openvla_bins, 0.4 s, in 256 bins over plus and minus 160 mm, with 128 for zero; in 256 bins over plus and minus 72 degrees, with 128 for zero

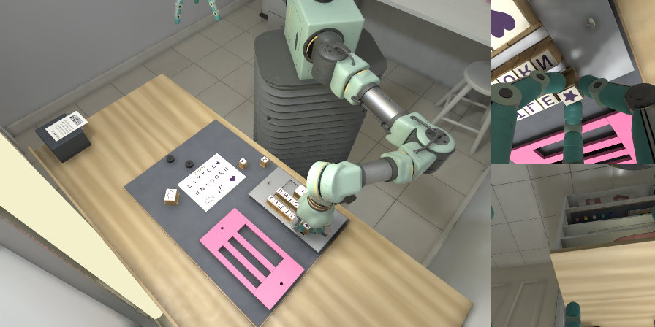R -174 -543 1166, 1 57 82, 13 81 -57, 142, tips 0 -82 147, 71 41 147, -71 41 147. L 169 169 877, -2 55 83, 72 58 -37, 16, tips 0 14 146, 15 -8 146, -15 -8 146. Base. Camera 882, -1 -57 -82

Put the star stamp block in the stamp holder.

128 128 128 128 128 128 255 128 128 128 128 128 128 128 128 128 125 127 131 126 128 127 1 128 128 128 128 128 128 128 128 128 128 128 128
